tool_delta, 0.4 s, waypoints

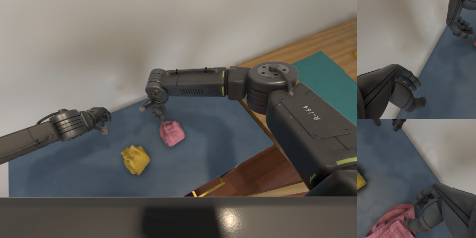R -68 582 335, 31 89 -35, -56 46 69, 32, tips 13 17 104, 17 61 105, 3 62 105, -10 62 102, -23 63 92. L -272 564 300, 0 100 0, 0 0 -100, 24, tips 13 -21 104, 18 -58 106, 3 -58 106, -10 -58 102, -23 -60 91. Base. Head 0 60. Camera 777, 0 87 50, 100 0 0

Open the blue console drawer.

R513472503438503501499t500500500i500500500m500500500r500500500l500500500 L501500500500500500500t500500500i500500500m500500500l500500500 B500500500 E500500
